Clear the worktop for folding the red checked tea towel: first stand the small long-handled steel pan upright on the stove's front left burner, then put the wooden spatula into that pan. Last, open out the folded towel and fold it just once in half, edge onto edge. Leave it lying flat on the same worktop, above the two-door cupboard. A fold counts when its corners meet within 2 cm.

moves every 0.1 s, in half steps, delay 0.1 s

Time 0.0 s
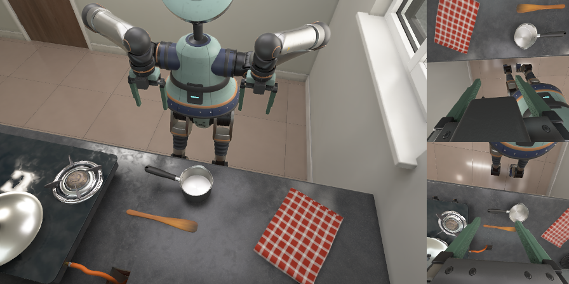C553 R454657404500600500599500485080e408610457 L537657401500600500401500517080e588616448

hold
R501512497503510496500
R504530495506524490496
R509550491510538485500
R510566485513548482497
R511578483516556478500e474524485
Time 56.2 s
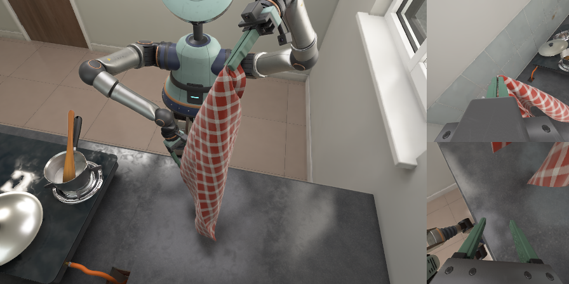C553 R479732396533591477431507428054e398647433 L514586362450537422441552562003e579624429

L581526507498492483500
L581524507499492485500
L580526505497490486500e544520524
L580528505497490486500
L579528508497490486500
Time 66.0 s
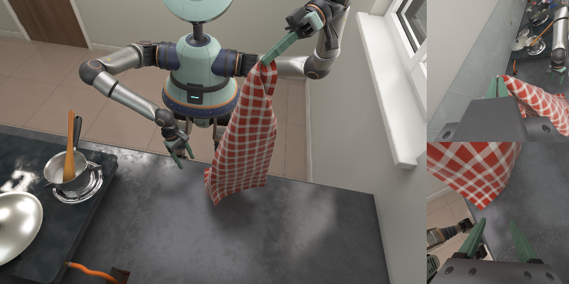C553 R479732396533591477431507428054e399647433 L535594377428542445478561576003e594636433

L565540477490492490500
L559544480490492490500
L553544481488492490500
L550548483491494491500
L544550485494496492500
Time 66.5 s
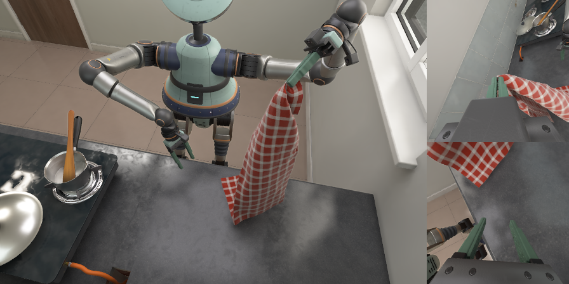C553 R479732396533591477431507428054e398647433 L551606371436542435478571567003e603646437

L535544488494496494500
L525532491495498496500
L513518495
hold
hold
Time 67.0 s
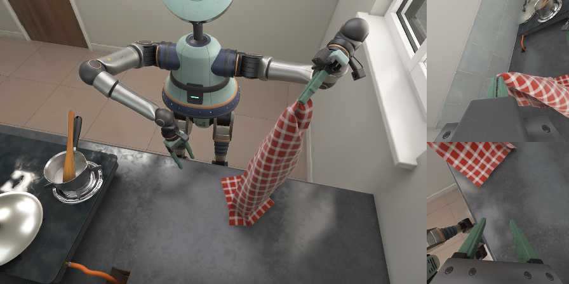C553 R479732396533591477431507428054e399647433 L558615368439542433480574564003e607652441

hold
hold
hold
hold
hold
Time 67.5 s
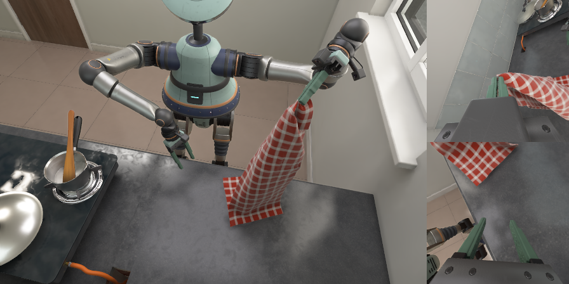C553 R479732396533591477431507428054e399647433 L558615368439542433480574564003e607652440

hold
hold
hold
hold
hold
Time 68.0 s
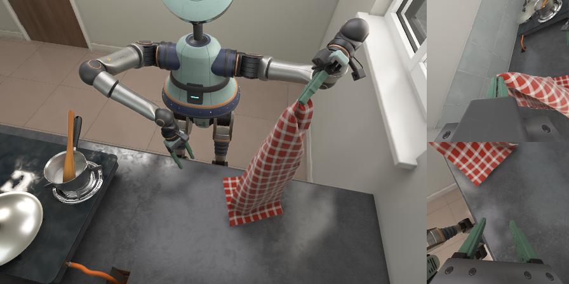C553 R479732396533591477431507428054e399647433 L558614368439542433480574564003e607652440

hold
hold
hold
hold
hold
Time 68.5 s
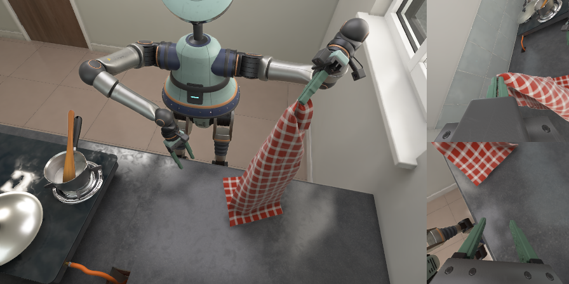C553 R479732396533591477431507428054e399647433 L558614368439542433480574564003e607652440

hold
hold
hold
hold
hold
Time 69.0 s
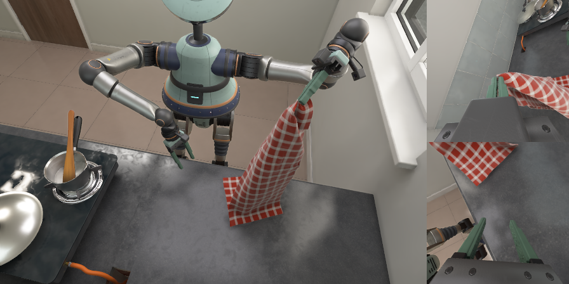C553 R479732396533591477431507428054e399647433 L558614368439542433480574564003e607652440

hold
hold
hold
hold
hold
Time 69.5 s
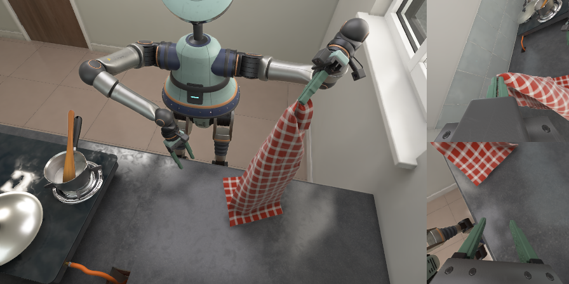C553 R479732396533591477431507428054e399647433 L558614368439542433480574564003e607652440

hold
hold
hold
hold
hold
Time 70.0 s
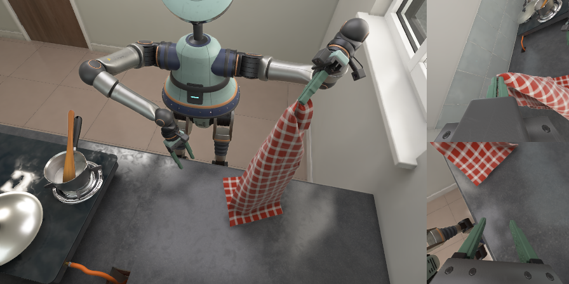C553 R479732396533591477431507428054e399647433 L558614368439542433480574564003e607652440

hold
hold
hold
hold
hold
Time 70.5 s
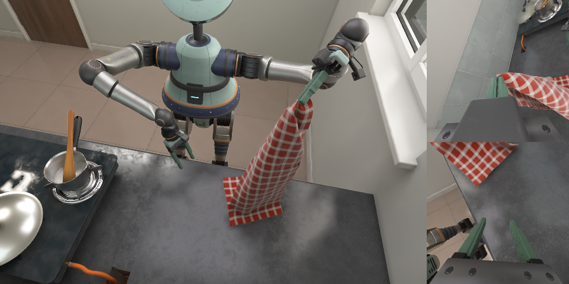C553 R479732396533591477431507428054e399647433 L558614368439542433480574564003e607652440

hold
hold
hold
R522504499497498499500
R548506497494498497500
R570510495491500496500
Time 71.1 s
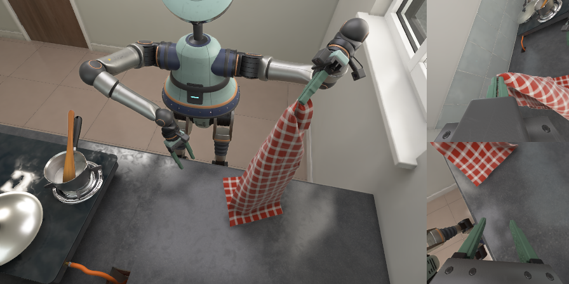C553 R482733396534591476432506427054e402647431 L558614368439542433480574564003e607652440

R583512494488500495500e570504474 L502500499498500501500
R592512494488498495500e577510475
R591512492490498494500e575520478 Le504496507
R586518491492498493500e569526481
R578524488493500495500
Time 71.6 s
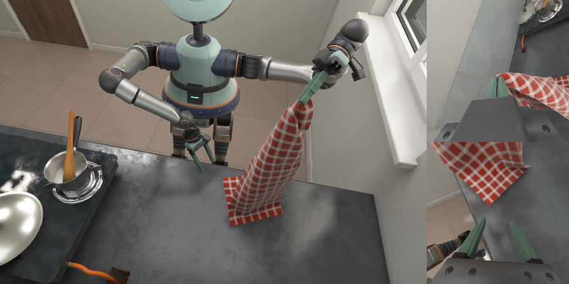C553 R506736394538587468433503426054e422651425 L558615368439541433479574564003e608651442

R561530483494500497500
R546534480495500498500 L500500500
R530534480495500498500
R519528485496500500500
R509516491
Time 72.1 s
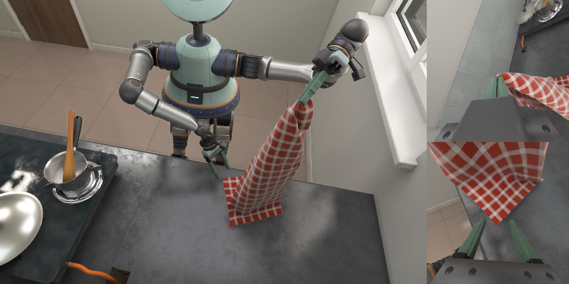C553 R519745390540584464433500426054e434661423 L558615368439541432479574564003e608651442

hold
hold
hold
hold
R509514495
R518526491
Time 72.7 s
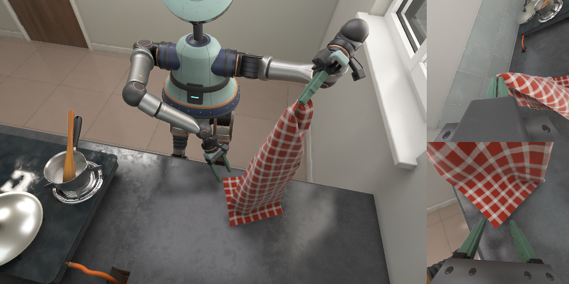C553 R520746389540584463433500426054e435662423 L558614368439541432479574564003e608651442

R515528494
R506522499
R500512500
hold
hold
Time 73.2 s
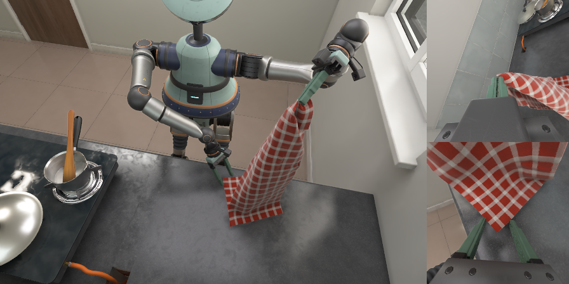C553 R523752388540584464433500426054e437666422 L558614368439541432479574564003e608651442

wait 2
R500502500
R500506500
R501510502e497516499
R501510502e491522500
R500508500
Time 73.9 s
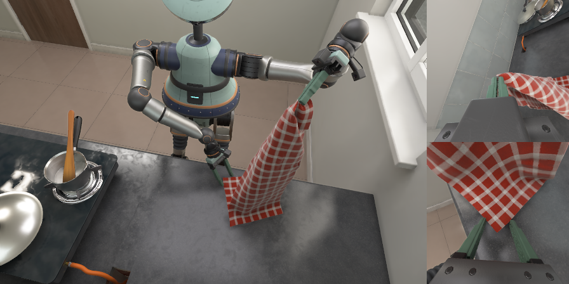C553 R523753388540584464433500426054e437669422 L558615368439541432479574564003e608651442

R499510498
R500500500
hold
hold
hold
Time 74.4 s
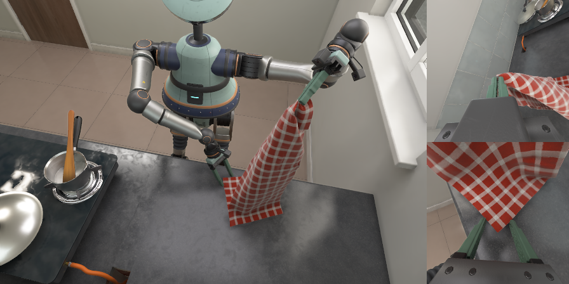C553 R523754388540584464433500426054e436670422 L558615368439541432479574564003e608651442

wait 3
R499500498
hold
R501502497500500500460
R501502497500500500460
R500502500500500500460
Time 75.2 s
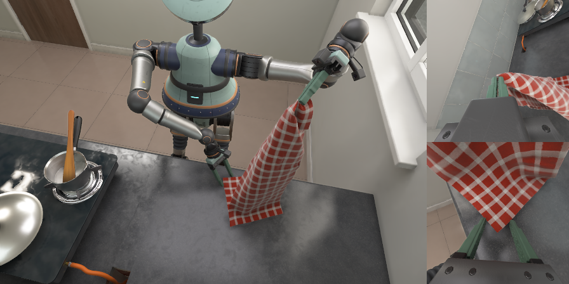C553 R523754388540584464433500426049e436670422 L558614368439541432479574564003e608651442

R499502498498500501460
R499502498498500501490
R498502496500500500490
R502504499500500500490
R501502497500500500490
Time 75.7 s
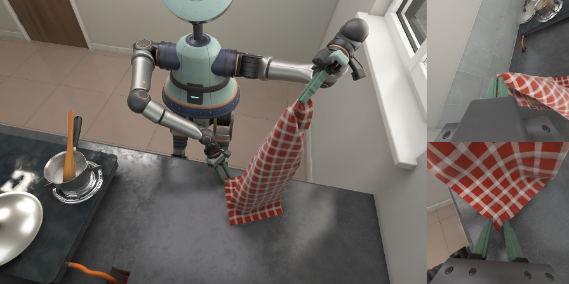C553 R523754388541584464434500425019e437670422 L558614368439541432479574564003e608651442

R498502496500500500492
R499504498500500500493
hold
R498504496498502501495
hold
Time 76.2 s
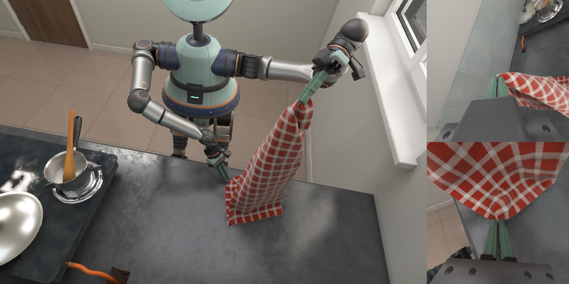C553 R523754388541584464434500425003e436670422 L558614368439541432479574564003e608651442

R499504498
R499504498501500502500
hold
hold
hold
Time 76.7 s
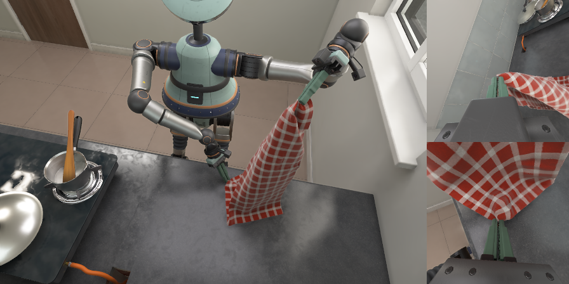C553 R523754388540584464433500425002e437670422 L558614368439541432479574564003e608651442

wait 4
R493478499497500499500 L508506502501504502500
R488448502497502499500 L517514507502508504500
R485420506496502497500 L525520514503512505500
R480406509495502498500e466436504 L530524518503516505500
R475394509494502497500e460426510 L533528519505518504500
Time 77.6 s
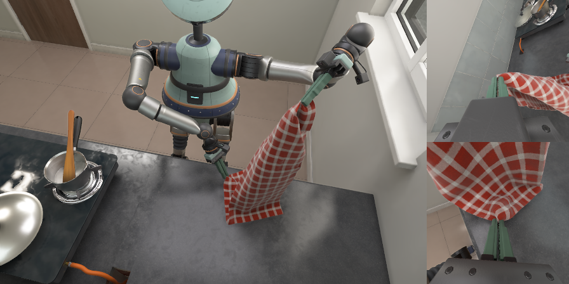C553 R520741388541582461432498426002e430660423 L562618370433540438482572566003e610655444

R473394510494502497500e458428515 L535530520503518505500
R467396511495502498500 L544536524500520509500
R462402514496502500500 L555544527498522510500
R454406516496502500500 L565550533494522510500
R445408516496502500500e440442536 L573558538490522510500
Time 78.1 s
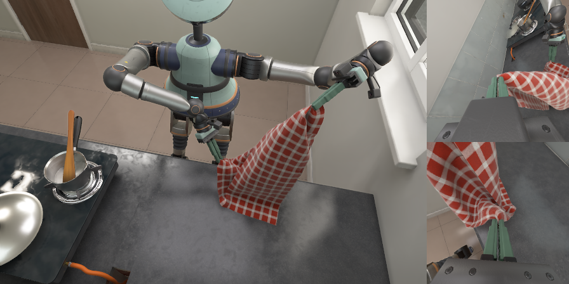C553 R511713391541579455431495428002e416642429 L574628377420535451489571569003e615662453

R443412517e436448541 L576560541488522511500
R443414517496502502500e439456544 L578560540489522513500
R443420517496502500500e442464544 L575560539494516514500
R445428516496502500500 L573560538500506516500
R445438516 L570560538505492518500
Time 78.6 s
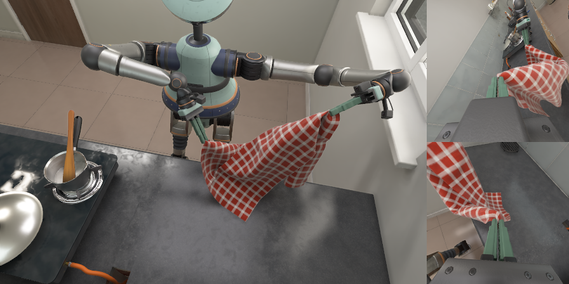C553 R495689396541577451430492429002e399631441 L596644387409520463491576565003e618666464

R449450516497500499500 L566558535513480520500
R449454516497500499500 L565556533518474522500
R449458516497502499500 L564556531520470521500
R449458516496502500500 L566560530523468522500e498544556
R451460515 L566562530523470522500e494544548
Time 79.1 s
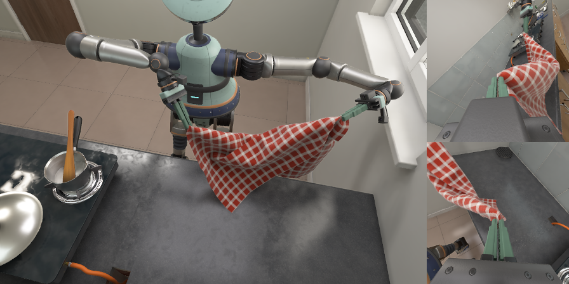C553 R481676401541575448429491430002e386630452 L614660396416508446462561569003e619672482

R455464513497500499500 L560562527522472520500e491540543
R461476512 L553568524520474516500e489546535
R471492509 L536576517517480511500e488550524
R481508503500498500500 L521586509516486505500e489544517
R491526500 L506594503514494497500e490530512
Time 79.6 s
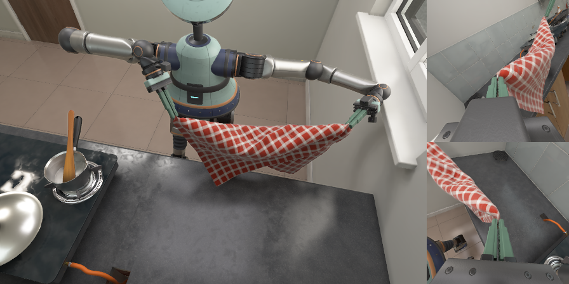C553 R470669404541574447429490430002e378633459 L628679402429508430438541567003e616684491

R497536499502498499500 L497598499514498492500
R500538500503498501500 L495600498514498492500
R500538500503496501500 L494600497514498492500
R499536498 L494594492514498492500
R497534495502498499500e495510496 L492584486513496491500
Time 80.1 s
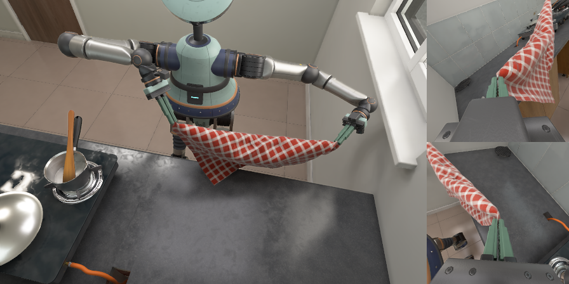C553 R470679404543575450431491428002e376637458 L627706401432520430438535570003e615689491

R495526487e498508496 L489562467511494492500
R492520477e499510494 L486538448510494493500
R489514467497502499500 L482514428510492493500
R488506461 L481496413510490493500
R486504457497504499500 L481488408510490493500
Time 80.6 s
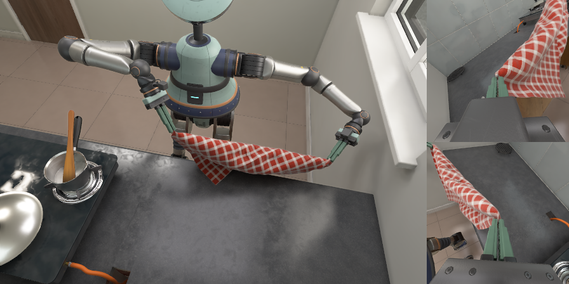C553 R468685398543575450431491428002e376640456 L622718388438532429436532570003e616687484

R486504457 L480486407508490494500
R487504459497502499500 L480486407508490494500
R487504459497504499500 L480484407508490494500
R486506457 L478486408507490492500
R488504461497502499500 L479492414507488492500
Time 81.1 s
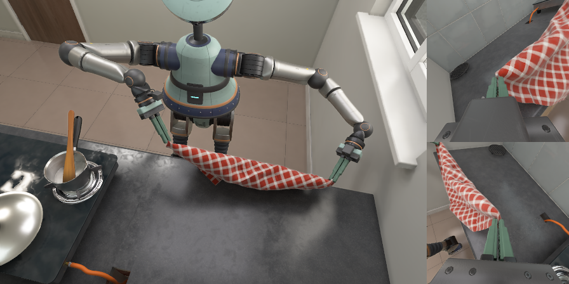C553 R464686386542574447429490430002e377643453 L616714362446541427432531567003e618675467

R492502472497502499500 L485500438504490495500
R496502484 L488506465
R499500489 L490508478499496498500e496490480
R497500490 L490508478502496499500e496498484
R497502490500502500500e503496496 L490508478502496499500e496506484
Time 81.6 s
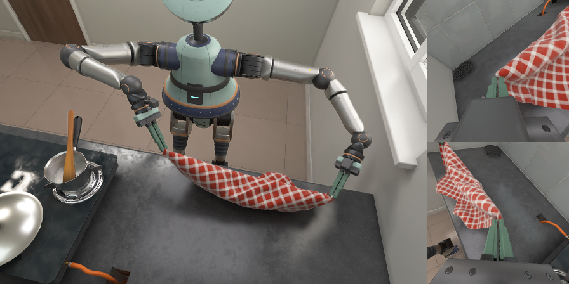C553 R463687380542573446429490431002e377644452 L612715349452546425429531564003e617669458

R497502490e504494498 L491508480e497508486
R497500490e502496499 L491510480501496497500
R497504481497500499500 L486516465501492497500
R495506469497502499500 L473530442500488496500
R494508463497502499500 L464546428501486493500
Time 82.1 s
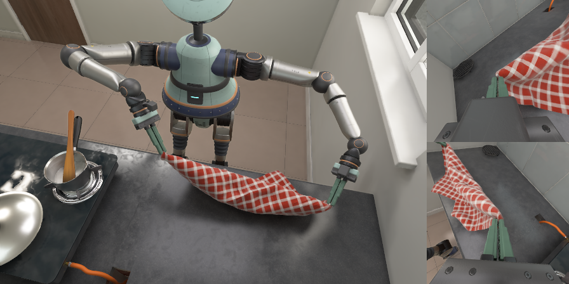C553 R462687376542572445428490431002e378644450 L609718341457547423427532560003e614670451

R493510461497502499500 L462550425501484493500e472526440
R493508461496502500500 L462548425501484493500e468536440
R493508461496502500500 L462548425501484493500e461540439
R493508461497504499500 L465546426501484493500e455538440
R493508461 L464546428501484493500e447540440
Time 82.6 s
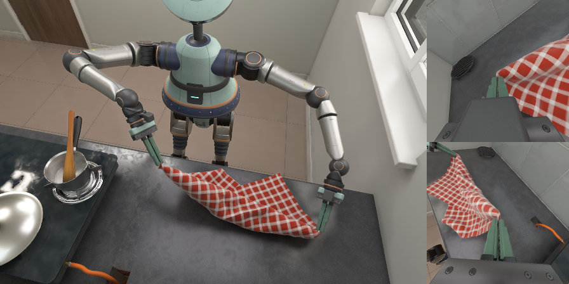C553 R460690365541571442427488433002e381647446 L598731320471551419421536550003e604679434

R496506466497502499500 L468540436501486493500e444536442
R497504472 L474532448502488495500e447528451
R495504482 L485520467501492497500
L492510486
hold
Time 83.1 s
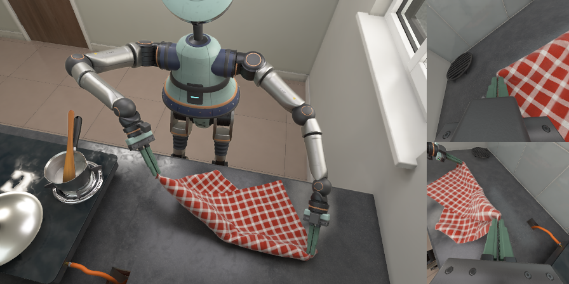C553 R459692358541570441426488434002e383649444 L592740307482553417418539543003e593686423

hold
hold
hold
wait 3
L500500500500500500534
hold
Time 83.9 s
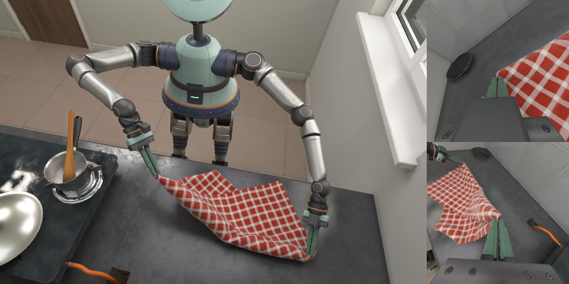C553 R459691358541570441426488434002e383649444 L591740307482553417418539543009e593686423

hold
L500500500
hold
hold
L501498502500500500490
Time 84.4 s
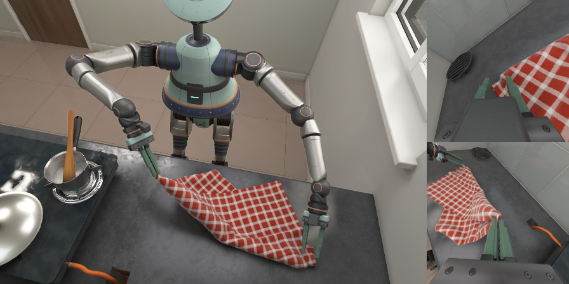C553 R459691358541570441426488434002e383649444 L592740307482552417418539543037e593686423

L502486512503502501500
L505470527507504501520
L506460549511506503500
L501462570514506504500
L496472590516504505500
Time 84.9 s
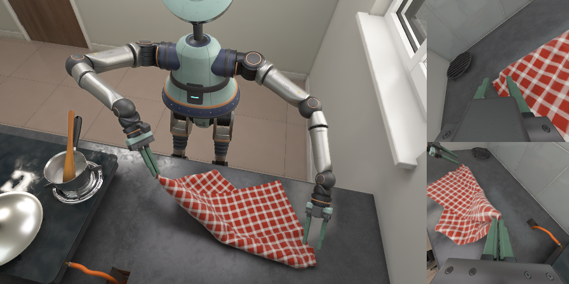C553 R459692358541570441426488434002e383649444 L592732317478558422419534548048e603676432

L490482605519502506500
L488490613521500505500
L484494615521498505500
L481500610521498505500
L480508606521498505500
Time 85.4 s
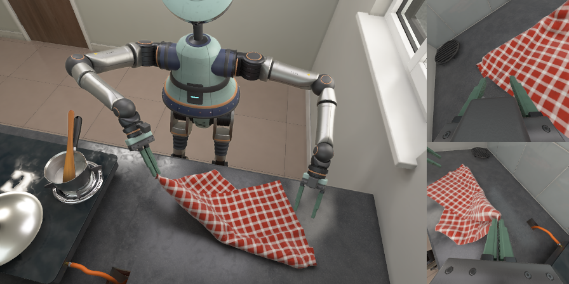C553 R459692358541570441426488434002e383649444 L589730347475570433418521553054e615669454

L477520596519498506500
L475530588519498506500
L474536584518498504500
L473538580516496505500e506510545
L473540580516496505500e502510542
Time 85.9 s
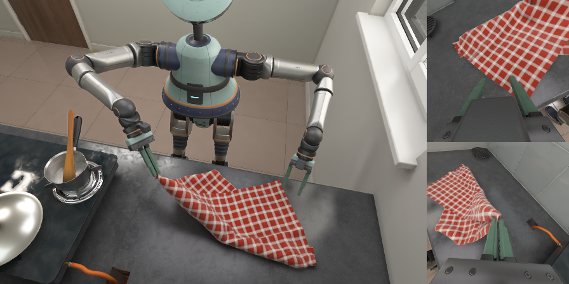C553 R459692358541570441426488434002e383649444 L582738371474579444415509553054e619671469

L473538578516496505500e500508538
L478530564514498504500
R500502500 L482526548511498503500
L491516530508498502500
hold
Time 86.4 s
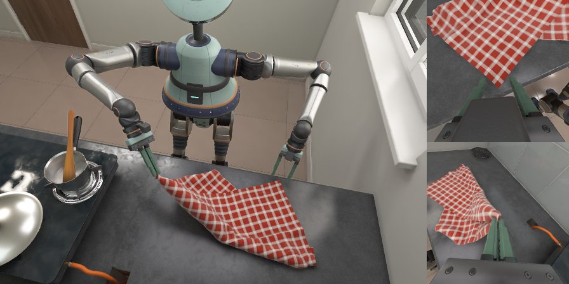C553 R459692358541570441426488434002e383649444 L577745386473584453414500551054e619672477

L498500501
hold
hold
L497516486
L493532474
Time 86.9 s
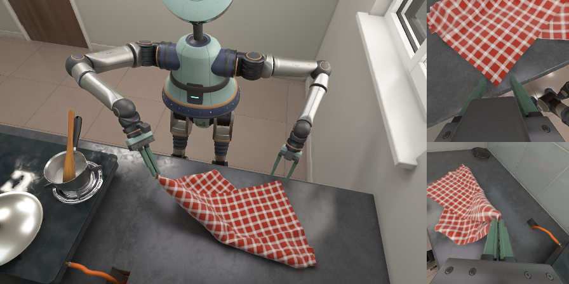C553 R459691358541570441426488434002e383649444 L576747385472584453414500551054e619672475

L496532480
L499522494
hold
hold
L500500500
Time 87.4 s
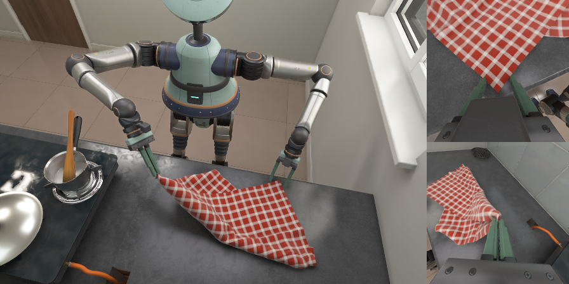C553 R459691358541570441426488434002e383648444 L576752383472584453414500551054e619671470

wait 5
L500504500
L500508500
L500510500
L502510499
L500500500
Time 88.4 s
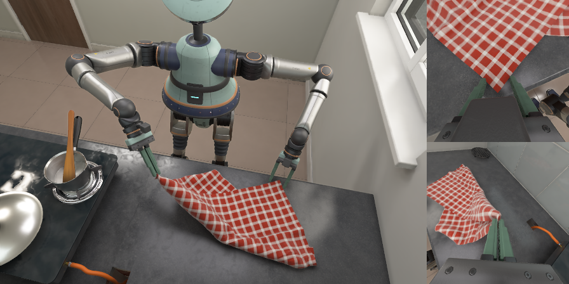C553 R459691358541570441426488434002e383648444 L576753383472584453414500551054e619671469

hold
hold
hold
hold
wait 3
L499502498500500500460
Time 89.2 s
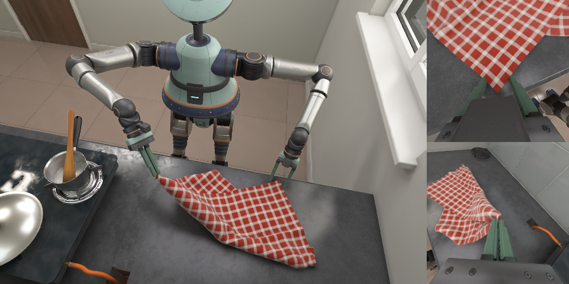C553 R459691358541570441426488434002e383649444 L576753383472584453414500551054e619671469

L499502498500500500460
L502502499500500500460
L502502499499500498490
L502502499499500498490
L501504497500500500490
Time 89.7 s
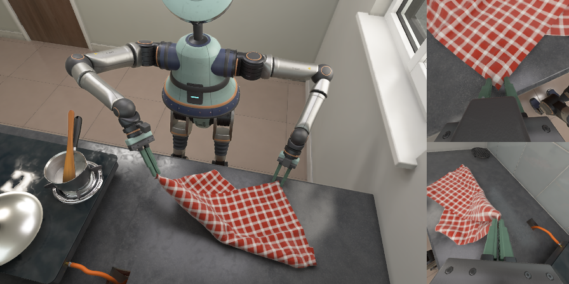C553 R459691358541570441426488434002e383648444 L575753383472584453414500551028e619671469

L501504497500500500490
L503504496500500500491
L502504499500500500491
L504504498499500498492
hold
